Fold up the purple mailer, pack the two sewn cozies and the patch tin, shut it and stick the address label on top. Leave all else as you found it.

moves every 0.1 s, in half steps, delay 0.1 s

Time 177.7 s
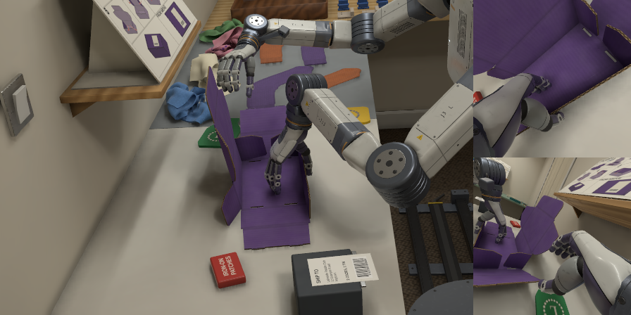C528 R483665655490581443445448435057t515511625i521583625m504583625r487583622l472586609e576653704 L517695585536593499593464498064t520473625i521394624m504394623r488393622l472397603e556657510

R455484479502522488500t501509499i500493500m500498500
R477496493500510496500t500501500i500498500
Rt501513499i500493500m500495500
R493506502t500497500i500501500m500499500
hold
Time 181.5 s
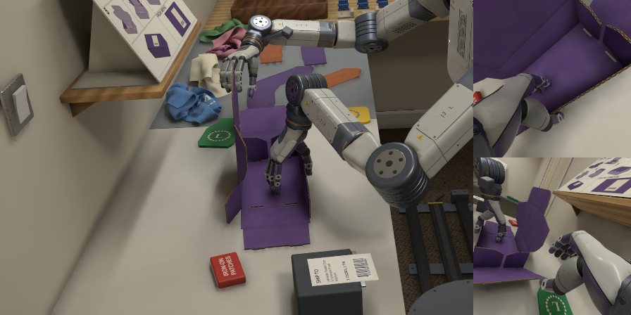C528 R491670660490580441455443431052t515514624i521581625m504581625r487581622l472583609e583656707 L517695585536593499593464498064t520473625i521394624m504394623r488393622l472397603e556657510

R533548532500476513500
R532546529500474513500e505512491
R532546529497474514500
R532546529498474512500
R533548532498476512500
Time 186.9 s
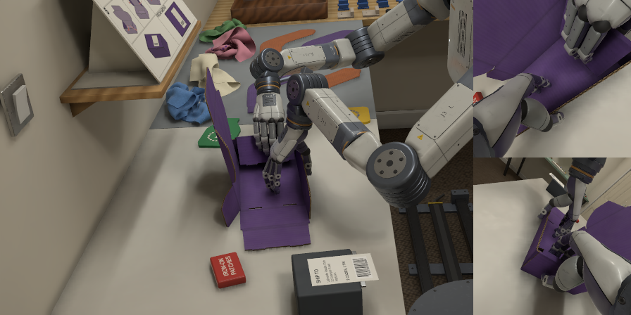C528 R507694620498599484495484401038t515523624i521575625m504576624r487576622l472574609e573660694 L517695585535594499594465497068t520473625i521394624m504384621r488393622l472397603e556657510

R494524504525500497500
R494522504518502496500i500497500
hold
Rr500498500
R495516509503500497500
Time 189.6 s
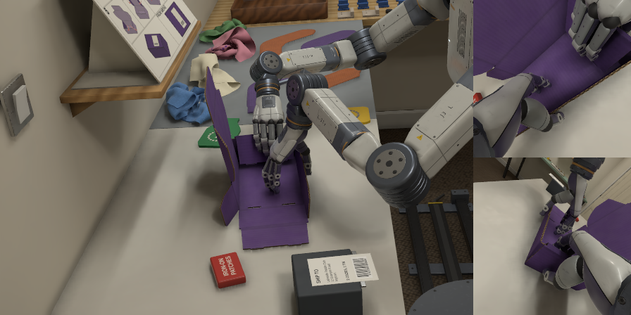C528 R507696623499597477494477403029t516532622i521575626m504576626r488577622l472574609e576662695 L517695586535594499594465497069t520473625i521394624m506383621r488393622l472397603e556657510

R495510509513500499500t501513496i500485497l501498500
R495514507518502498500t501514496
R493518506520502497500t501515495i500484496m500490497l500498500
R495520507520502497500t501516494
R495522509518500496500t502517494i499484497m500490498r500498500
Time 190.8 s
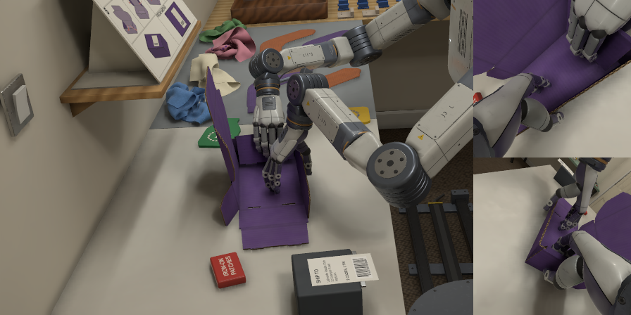C528 R507697623499600492495492400026t516532623i521572625m504574625r488574621l472570609e572659694 L517695586535594499594465497069t519473625i521394624m506382621r488393622l472397603e556657510

Rt501518493i499486497m500492498r500498500
R494518511t501515495i499487498m500492499
R494516511t501514495i500488498m500493499
R494514511508500497500t501513495i500489498r500499500
R494502511t501511496i500490498m500494499
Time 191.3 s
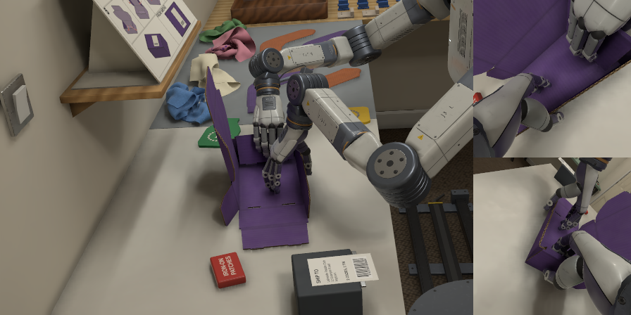C528 R507696623499600494495494400026t515532623i521573625m504574625r488574621l472570609e572659694 L517695586535594499594465497069t519473625i521394624m506382621r488393622l472397603e556657510

R495484509508502497500t500510497
R495458509
R493428506507502498500t501511496i500489498
R499420515506500500500t501512496i500488498m501492498r500498500l500498500
R510438530t501507498i500494499m501495500
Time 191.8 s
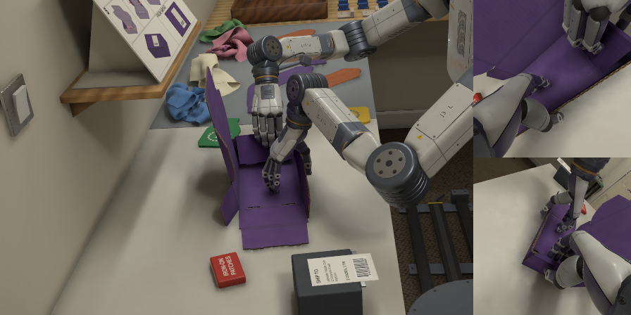C528 R507684625500600499494499400015t515537621i521566624m504568624r488573621l472569609e569654695 L517695586535594499594465497070t519473625i521394624m505383621r488393622l472397603e556657510

R513466535t500500501i500499500
R507488522t500491503m500500501l500503500
R498502506t499483504i500507502m499504501r500498500l500504500
hold
R494506500501500498500
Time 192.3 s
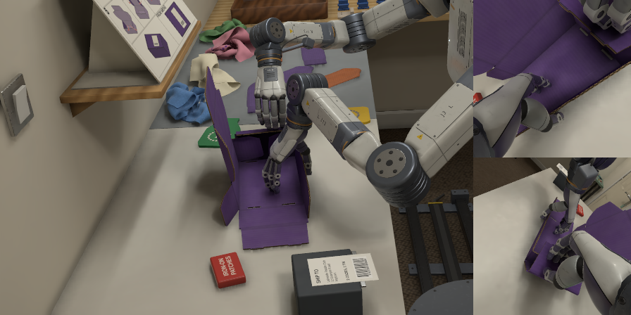C528 R510679629499600500494500400021t515530623i521566625m504567625r488571621l472570609e571652699 L517695586535594499594465497070t519473625i521394624m506382621r488393622l472397603e556657510

Ri500503501
hold
R494504500i500502500 L494504500500500500500
hold
hold
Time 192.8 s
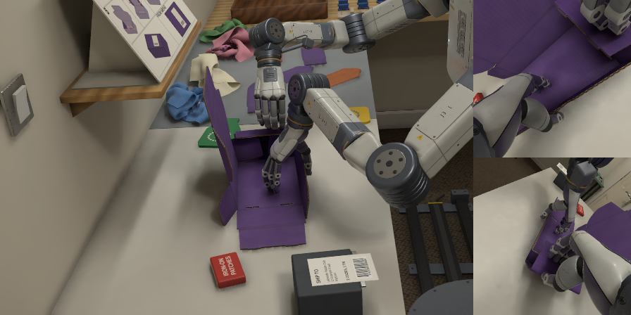C528 R509680629500600500494500400030t515525624i521569626m504569625r488570621l472571609e571652699 L516695586532595498595468497074t519473625i521394624m506374619r488393622l472397603e556657510

hold
L502502501500500494500
Lm500501501
Ri501500500 Lm500503502
R501502498 Lt499500500
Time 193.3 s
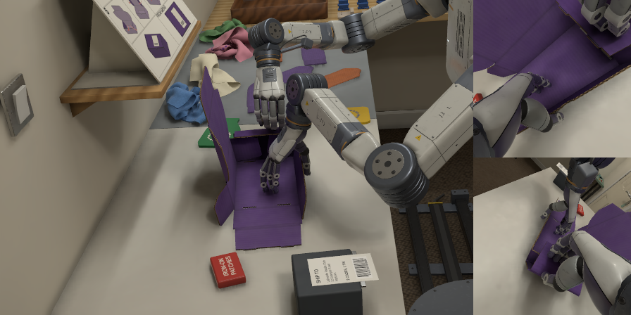C528 R509680629500600500494500400030t515525624i521570625m504569625r488570621l472571609e570651699 L516695586534594499594466497076t519473625i521394624m505370618r488393622l472397603e556657510

R503500497i500499500
hold
hold
hold
hold
R500500500
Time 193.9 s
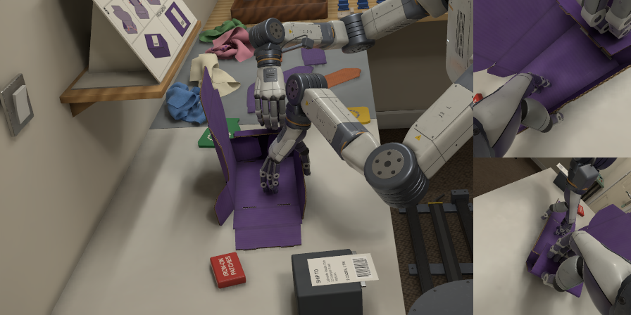C528 R510680629500600500494500400029t515525624i521568625m504569625r488570621l472571609e571652699 L516695586534594499594466497076t518474625i521394624m505371618r488393622l472397603e556657510

R503500499
R504498500
hold
Ri500501501
hold
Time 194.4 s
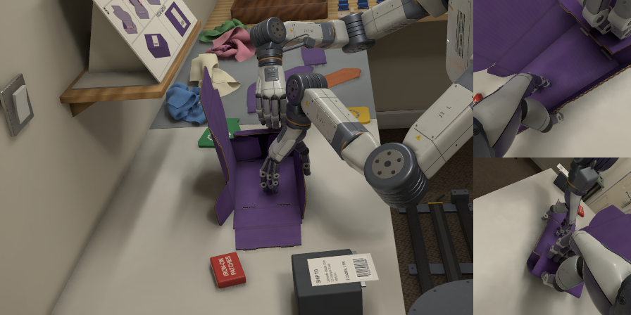C528 R510679629500600500494500400029t515525624i521568625m504569625r488570621l472571609e571651700 L516695586534594499594466497076t518474625i521394624m505371618r488393622l472397603e556657510

hold
Ri500501500
R498500499
R498482499 L501500498
R499458502 L501496498
R501448513 L501492498
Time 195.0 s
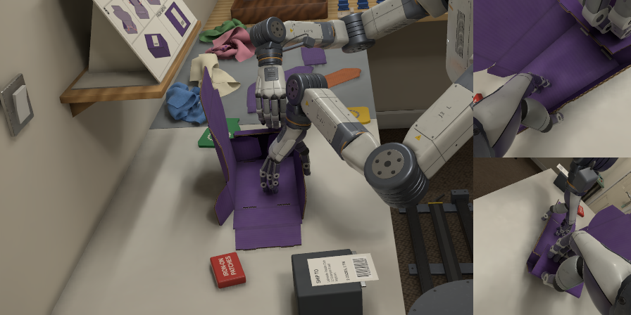C528 R510677629500600500494500400030t515525624i521569626m504569625r488570621l472571609e570650700 L516695586534594499594466497076t518474625i521394624m505371618r488393622l472397603e556657510

R507454528 L500490500m500501501
R507464543i500499499 L499492502m500501500
R508474552 L499496502
R506484541
hold
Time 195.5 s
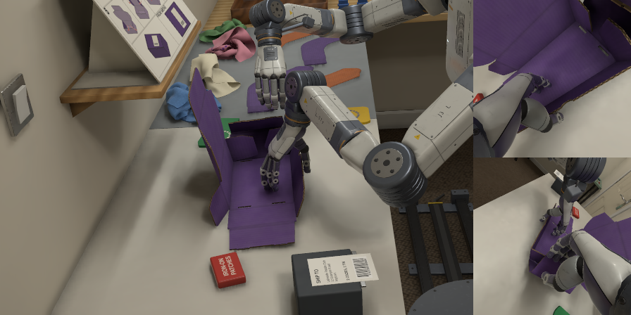C528 R512667637500600500494500400029t515525624i521568625m504569625r488570621l472571609e573646706 L516693586535594499594465497075t518474625i521394624m506373619r488393622l472397603e555657511

hold
hold
hold
Lt500502500i500501501m498505503
Lt500511500m498518506
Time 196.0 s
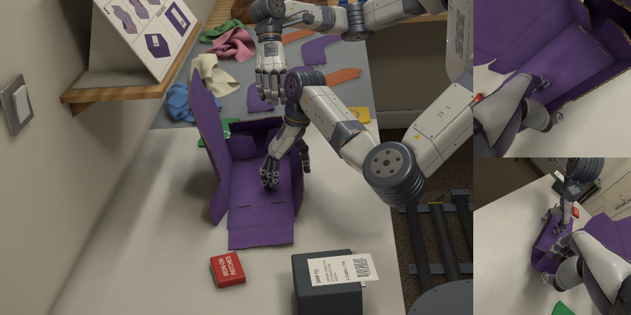C528 R512667638500600500494500400029t515525624i521568625m504569625r488570621l472571609e573645706 L516693586535594499593465497075t518473625i521394624m506373619r488393622l472397603e555657511

Li500500501
Lm500514504
Lm500506501
hold
hold
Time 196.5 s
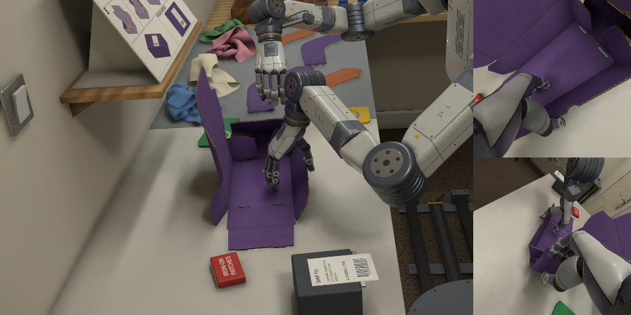C528 R512667638500600500494500400029t515525624i521568625m504569625r488570621l472571609e573645706 L516693586535594499593465497075t518484625i521396625m504393625r488393622l472397603e555657511

hold
hold
hold
hold
L484500496500502494500
L470504495500502489500
